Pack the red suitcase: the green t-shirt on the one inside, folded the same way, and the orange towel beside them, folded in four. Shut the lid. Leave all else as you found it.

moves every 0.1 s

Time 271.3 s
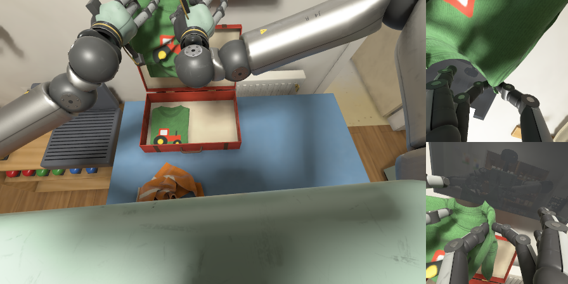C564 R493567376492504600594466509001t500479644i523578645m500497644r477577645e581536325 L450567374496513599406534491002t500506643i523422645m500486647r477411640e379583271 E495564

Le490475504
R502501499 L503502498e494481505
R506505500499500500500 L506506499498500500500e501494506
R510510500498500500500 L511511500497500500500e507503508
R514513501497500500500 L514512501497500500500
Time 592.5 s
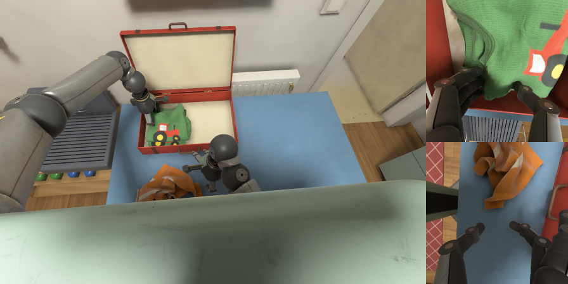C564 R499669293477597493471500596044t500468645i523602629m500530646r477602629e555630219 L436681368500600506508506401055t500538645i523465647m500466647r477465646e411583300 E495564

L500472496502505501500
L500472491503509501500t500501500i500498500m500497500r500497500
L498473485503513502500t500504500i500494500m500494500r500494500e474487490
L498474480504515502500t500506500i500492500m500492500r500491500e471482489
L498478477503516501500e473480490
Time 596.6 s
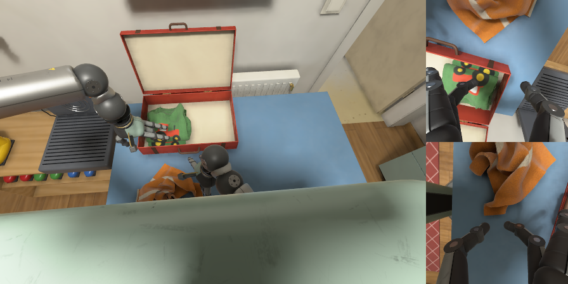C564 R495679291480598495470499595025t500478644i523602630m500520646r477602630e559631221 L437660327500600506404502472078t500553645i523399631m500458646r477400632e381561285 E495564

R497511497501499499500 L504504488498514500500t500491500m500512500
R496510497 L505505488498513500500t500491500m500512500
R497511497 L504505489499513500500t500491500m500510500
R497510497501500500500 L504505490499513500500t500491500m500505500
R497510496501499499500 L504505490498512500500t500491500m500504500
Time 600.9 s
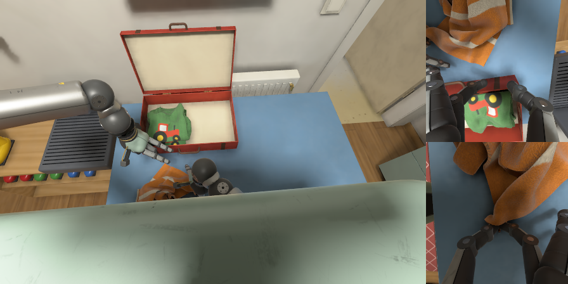C564 R490694289485599499470497595000t500495645i523600631m500510647r477600631e564632227 L440667317502600500402502517035t500527644i523400632m500475646r477401632e381564284 E495564

Rt500516491i500494505r500494505
Ri500494505m500479489r500494505
Rt500513493i500493505r500494505
Ri500493505m500478489r500493505
Ri500493504r500493504
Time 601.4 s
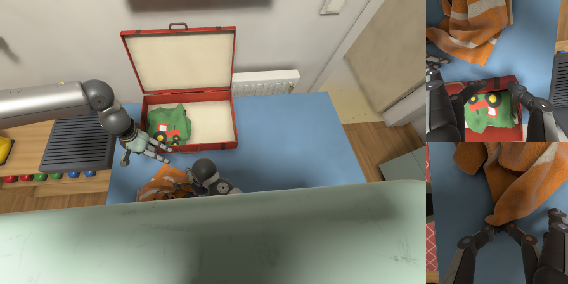C564 R490694289485599498470497595000t500497644i523590639m500508646r477591638e564632227 L440667317502600500402502517035t500527644i523400632m500475646r477401632e381564284 E495564

Ri500493504r500493504
R501500499i500493504r500493504
R502497499i500493504r500493504
R504493499499500499500i500493503r500494503
R507490499
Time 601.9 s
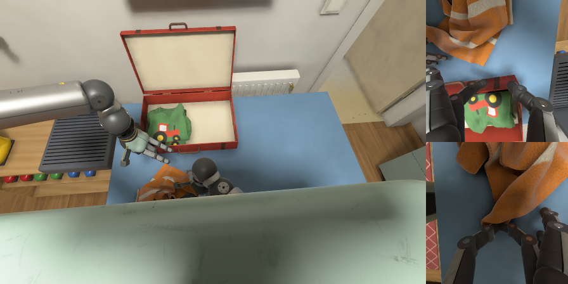C564 R491693289486599498470498595000t500497644i523580644m500508646r477581644e564632227 L440667317502600500402502517035t500527644i523400632m500475646r477401632e381564284 E495564

R509489499i500497501r500497501
R511490498499501500500r500497501
R512491498
R510493498
R509495498500501500500t500512493
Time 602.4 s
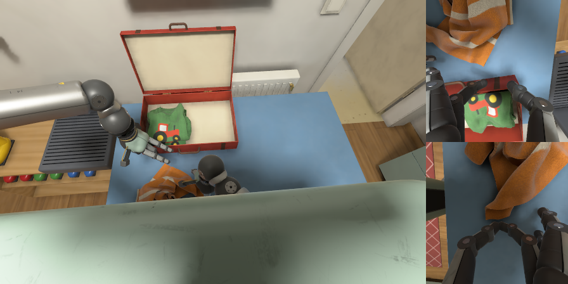C564 R497688288486599497471499596000t500497644i523578645m500508646r477578645e566632224 L440666317502600500402502517035t500527644i523400632m500475646r477401632e381564284 E495564

R506498499
hold
Rt500510494i500496502m500482491r500497501
Rt500503498i500493503m500492497r500493503
R501498499t500499499i500495502m500497499r500496502 L502500499i500497497m500501500r500497497
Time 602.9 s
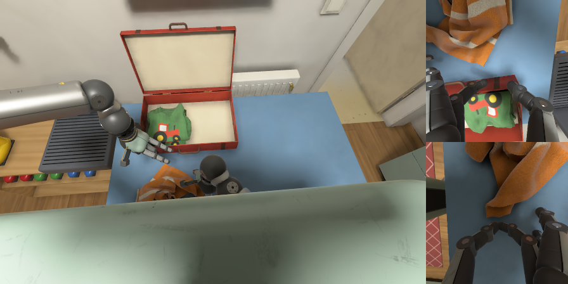C564 R498688288486599497471499596000t500496644i523575646m500508646r477575646e567632223 L440667317502600500402502517035t500527644i523400632m500475646r477401632e381564284 E495564

R506497499t500493500i500505498m500503500r500505498 L507502496500502500500t500496500m500504500
R511495499500501500500t500482501i500514493m500514501r500520490 L512505494500505500500
R514494499500502500500t500476500i500520490m500520500r500521489 L516508492500507500500
R515493499499503500500i500523486m500518500r500520487 L517510492500507500500i500497497m500504499
R515493498499503500500i500515489 L517512491500507500500t500494499i500499499m500511497r500498498
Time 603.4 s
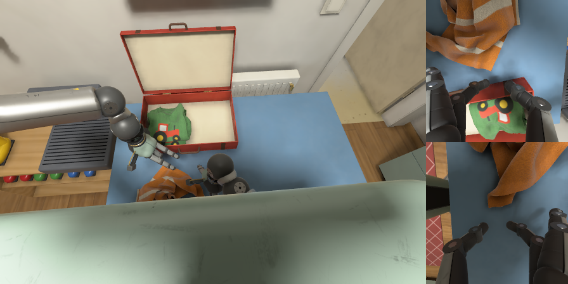C564 R503685288486599497475500597036t500473645i523596635m500527647r477596635e568631220 L447671314502600500404502527026t500524644i523401633m500480646r477402633e384567287 E495564

R515493498500503500500t500494500i500509493m500504500r500508493 L517512492500508500500t500499500i500496497m500500501r500496496
R516493498500503500500i500505496r500505496 L517514492500508500500t500496499i500497497m500505499r500496497
R515492499500503500500t500499500 L515514493500506500500t500501501i500496496m500495502r500493494e512509508
R514493499500503500500 L514515494500504500500m500496501r500496496e511507508
R513494499500502499500t500501500m500499500 L513515495500504500500r500498498
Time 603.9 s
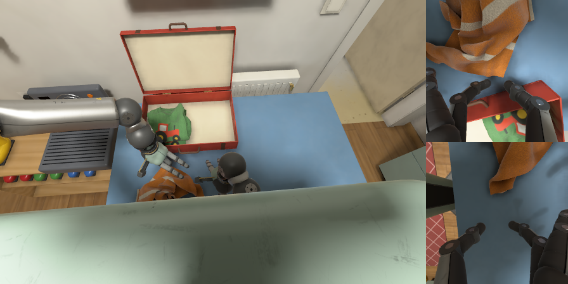C564 R511681288486599497480500598042t500470645i523603629m500529647r477603629e570630215 L455679310502600499408502538024t500522645i523398630m500480647r477398630e391572292 E495564

R511494498500502499500 L511514496500503500500
R510495498500502500500 L510513496500502500500
R509496498500502500500 L508512497500502500500
R507496498 L506510497501502500500
L503505499
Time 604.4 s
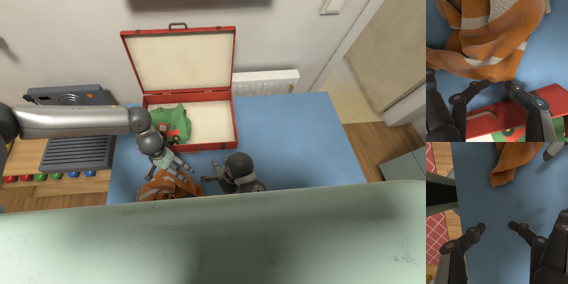C564 R515679287486599498483500598040t500470645i523603629m500528647r477603629e572629213 L459686309502600499409502542026t500523645i523398629m500479647r477397629e395577293 E495564

L502501499
R501500499
hold
L500500499
L500503499
L501506499
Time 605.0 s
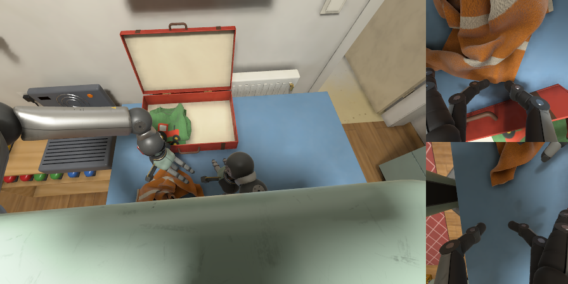C564 R516679287486599498483500598040t500470645i523603629m500528647r477603629e572629213 L459687309502600499409502542026t500523645i523398629m500479647r477397629e396578293 E495564

L502508499
L502510499
L501511499
L500511499
L500510499
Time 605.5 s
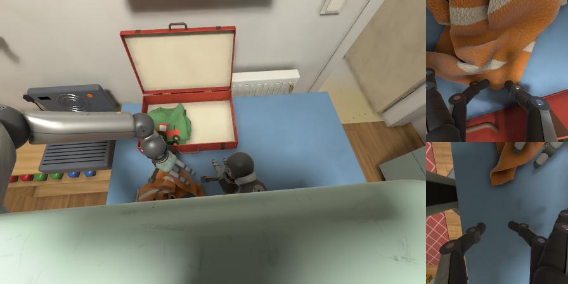C564 R516679287486599498483500598040t500470645i523603629m500528647r477603629e572629213 L460693309502600499409502542026t500523645i523398629m500479647r477397629e397581293 E495564

L500507500
L501503499
L501501499
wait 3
L501501499
hold
hold
Lt500498500m500502500
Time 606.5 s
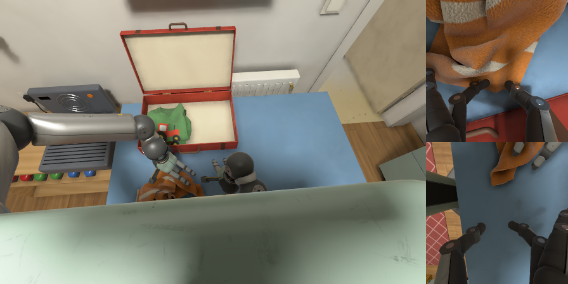C564 R516679287486599498483500598040t500470645i523603629m500528647r477603629e572629213 L460695309502600499409502542025t500523645i523398629m500479647r477397629e398582293 E495564

Lt500495500m500505500
hold
Lt500495500m500505500
Lt500495500m500505500
Lt500495500m500505500
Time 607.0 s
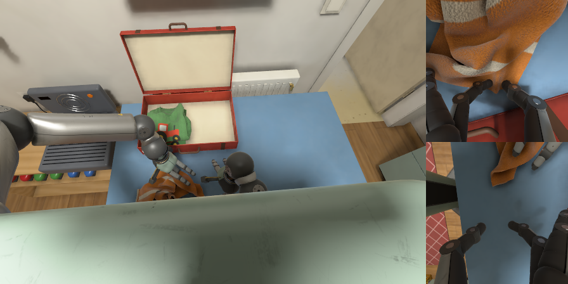C564 R516679287486599498483500598040t500470645i523603629m500528647r477603629e572629213 L460695309502600499409502542014t500517645i523398629m500486647r477397629e398582293 E495564

Lt500495500m500505500
L500501499t500495500m500505500
Lt500495500m500505500
Lt500495500m500506500
Lt500495500m500506500
Lt500499500m500507500
Lt500493497i500501501m500510495r500501501
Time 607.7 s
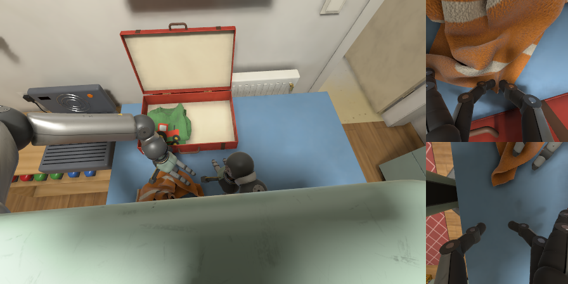C564 R516679287486599498483500598040t500470645i523603629m500528647r477603629e572629213 L460694309502600499409502542004t500512646i523398629m500491648r477397629e398582293 E495564

Lt500487494i500504504m500519490r500506505
Lt500482492i500506505m500525486
Li500506505r500506505
Li500506505r500506505
Li500506505r500506505
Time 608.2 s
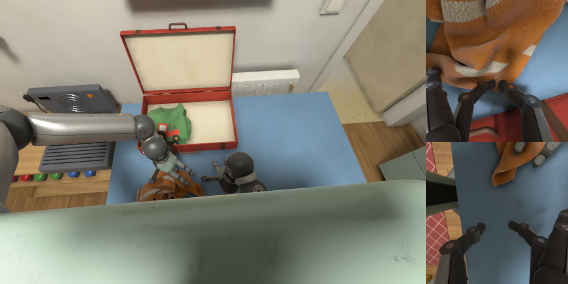C564 R516679287486599498483500598040t500470645i523603629m500528647r477603629e572629213 L460694309502600499409502542002t500511645i523404635m500492647r477404635e398582293 E495564

Li500507505r500507505
hold
hold
Li500505503r500504502
Li500505503r500504502
L500498499i500505503r500504502
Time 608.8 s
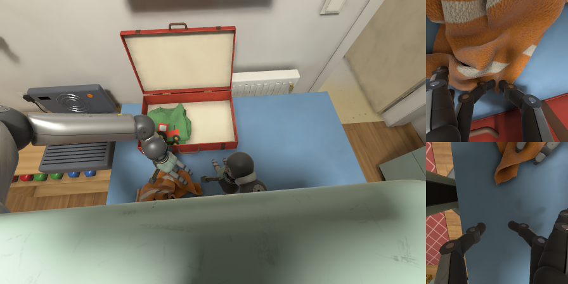C564 R516679287486599498483500598040t500470645i523603629m500528647r477603629e572629213 L460694309502600499409502542002t500511645i523413641m500492647r477414642e398582293 E495564

L499491499501500500500i500504502r500505502
L498485499502499500500i500504502r500505502
L497480499503499501500i500504502r500505502
L496477500504498501500i500504502r500504502
L496474500505496501500
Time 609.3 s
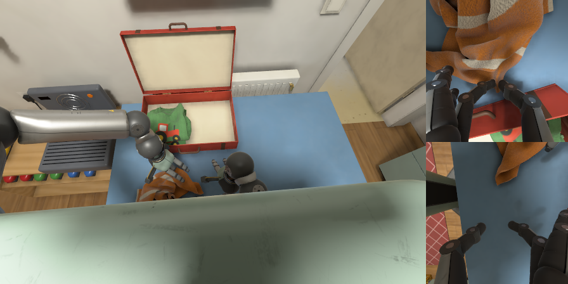C564 R516679287486599498483500598040t500470645i523603629m500528647r477603629e572629213 L458685309501600505408499540002t500511645i523419644m500492647r477421645e394579292 E495564

L493472499507494501500i500503501e487485496
L491472499508493501500e486484495
L489472499508493501500i500502501
L490472500508492500500
L490473500509492500500
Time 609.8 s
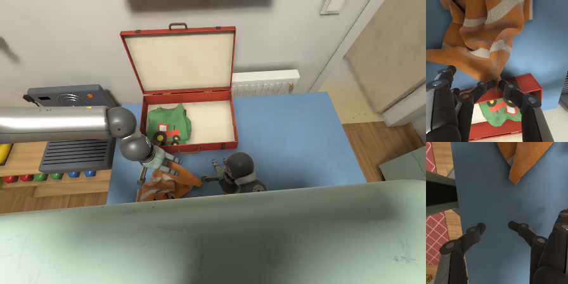C564 R516679287486599497483500598040t500470645i523603629m500528647r477603629e572629213 L453670310499598520404494526002t500511645i523422645m500492647r477422645e386571288 E495564

L491474499510493500500i500501500
L492476498509493499500
L492478499509493499500
L492481499509494499500
L494484499508495499500
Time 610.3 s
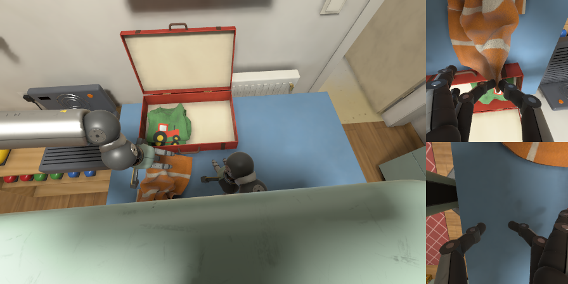C564 R516679287486599497483500598040t500470645i523603629m500528647r477603629e572629213 L448658310497593536401492513001t500511645i523423645m500492647r477422645e380567282 E495564

L495486499506495499500
L496488499506496499500
L497491499504497500500
L499496498502499500500
hold
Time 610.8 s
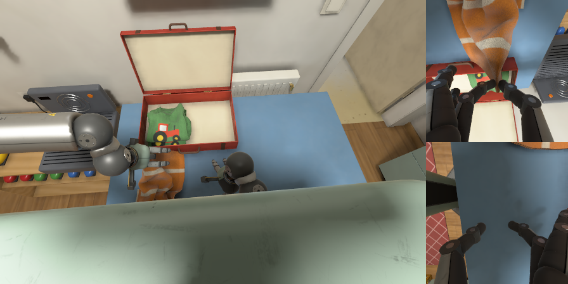C564 R516679287486599498483500598040t500470645i523603629m500528647r477603629e572629213 L446654309497591542401493507001t500511645i523422645m500492647r477422645e378565280 E495564

hold
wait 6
L500499500 B500499500
L499499500 B499498500
L498499500 B498498500
L498499500e499496498 B498497500
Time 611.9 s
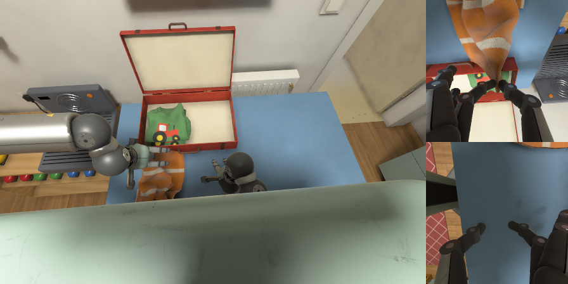C564 R516679287486599497483500598040t500470645i523603629m500528647r477603629e572629213 L445654310497591542401493508001t500511645i523422645m500492647r477422645e377565278 E495564

L497499501 B498496500
L496499502 B498495500
L496499502 B497495500
L495499502 B497494500
L494499502 B496494500
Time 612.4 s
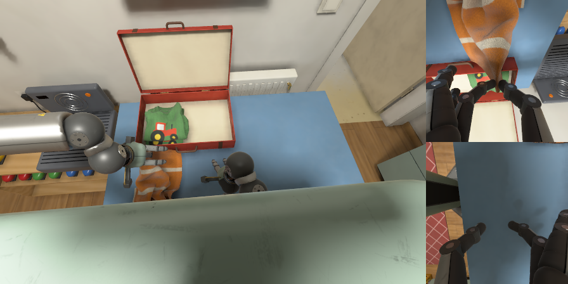C564 R516679287486599497483500598040t500470645i523603629m500528647r477603629e572629213 L442654311497591542401493508001t500511645i523422645m500492647r477422645e374563275 E495564

L494499502 B496493500
L493499502 B496492500
L492499503 B496492500
L492499504 B495491500
L491499503 B494491500
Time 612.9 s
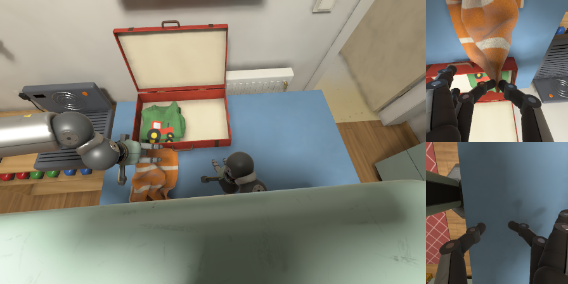C564 R516679287486599497483500598040t500470645i523603629m500528647r477603629e572629213 L438654313497591542401493507001t500511645i523422645m500492647r477422645e371562269 E495564

L490499503 B494490500
L490499504 B494489500
L489499505 B494488500
L489499505 B494489500
L489499505 B494488500
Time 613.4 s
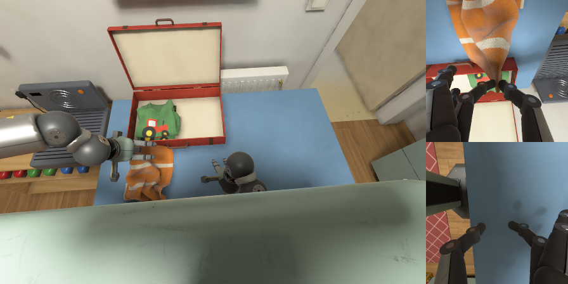C564 R516679287486599498483500598040t500470645i523603629m500528647r477603629e572629213 L432654316497591542401493508001t500511645i523422645m500492647r477422645e367560263 E495564

L487499505 B493488500
L488499505 B493487500
L487498505 B492487500
L487499505 B492486500
L487499506 B492486500
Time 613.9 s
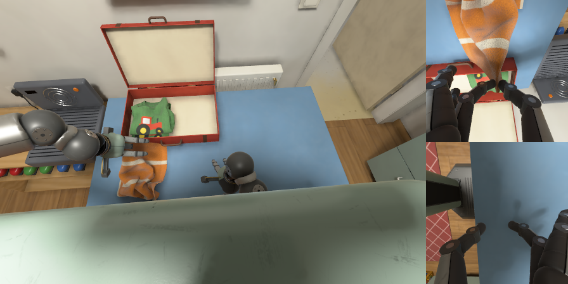C564 R516679287486599498483500598040t500470645i523603629m500528647r477603629e572629213 L424654319497591542401493508001t500511645i523422645m500492647r477422645e365558256 E495564

L486499506 B492486500
L485499506 B492486500
L485499506 B492485499
L485499506 B492485500
L486498506 B492485500
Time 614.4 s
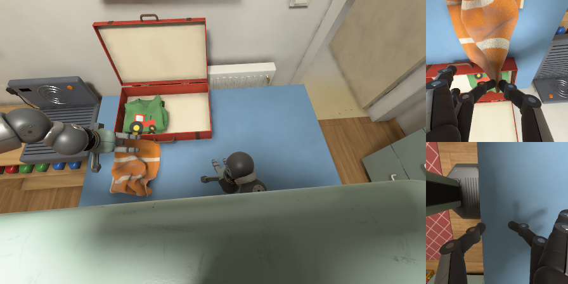C564 R516679287487599498483500598040t500470645i523603629m500528647r477603629e573629213 L416654323497591542401493508001t500511645i523422645m500492647r477422645e363556251 E495564

L486498506 B492485500
L484499507 B491484500
L485499507 B491485500
L485499506 B492485500
L485499506 B492485500
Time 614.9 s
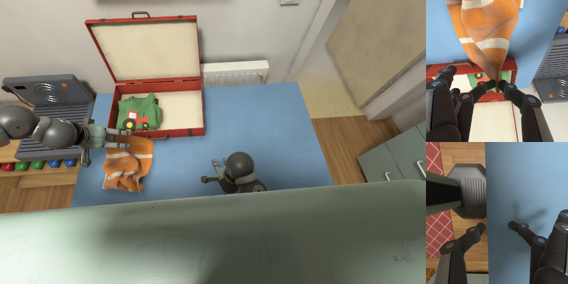C564 R516679287486599498483500598040t500470645i523603629m500528647r477603629e572629213 L407654327497590542401493508001t500511645i523422645m500492647r477422645e362555248 E495564

L484500506 B491484500
L486499506 B491485500
L486498505 B492485500
L485498506 B492485500
L485499507 B492485500
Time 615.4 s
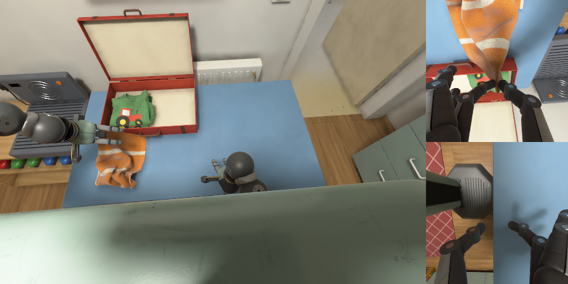C564 R516679287486599498483500598040t500470645i523603629m500528647r477603629e572629213 L399654331497591542401493508001t500511645i523422645m500492647r477422645e361554245 E495564

L485499507 B492485500
L487498506 B492486500
L487499505 B492486500
L487499505 B492486500
L486499505 B493487500
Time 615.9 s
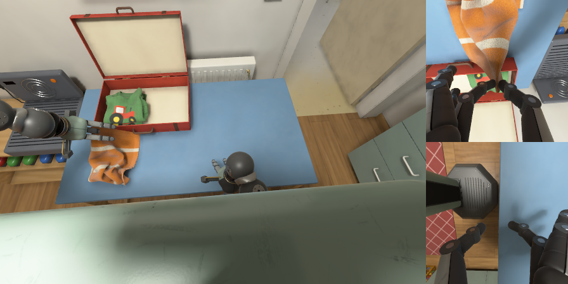C564 R516679287486599498483500598040t500470645i523603629m500528647r477603629e573629213 L391654334497591542401493508001t500511645i523422645m500492647r477422645e361554244 E495564

L487499505 B493487499
L487499505 B493487500
L489499505e501498504 B493488500
L490498505e501498504 B494489500
L489498505e500498502 B494489500
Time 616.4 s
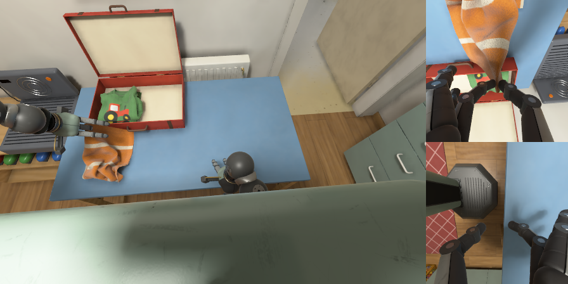C564 R516679287486599498483500598040t500470645i523603629m500528647r477603629e573629213 L384654337497591542401493508001t500511645i523422645m500492647r477422645e362553245 E495564

L489499504 B494489500
L491498504 B494490500
L491499503 B494490500
L491499503 B495491500
L493499503 B496492500
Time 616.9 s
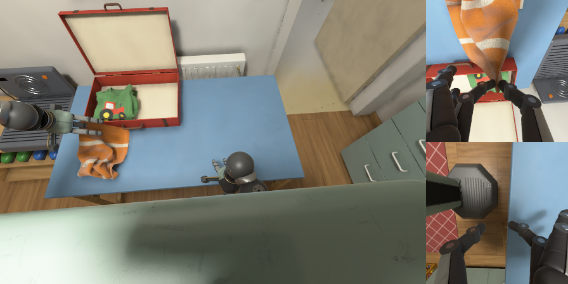C564 R516679287486599498483500598040t500470645i523603629m500528647r477603629e572629213 L378654340497590542401493508001t500511645i523422645m500492647r477422645e361553246 E495564

L493499503 B496492500
L493499503 B496492500
L494498502 B496493500
L495498501 B497494500
L495499501 B497495500
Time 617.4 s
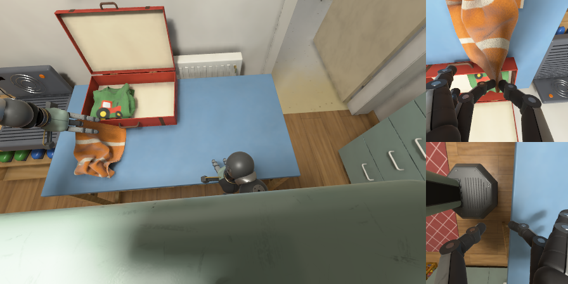C564 R516679287486599498483500598040t500470645i523603629m500528647r477603629e572629213 L374654342497590542401493508001t500511645i523422645m500492647r477422645e361553246 E495564

L496499502 B497496500
L497499502 B498496500
L498499500 B498497500
L499498500 B499498500
L499498500 B499498500
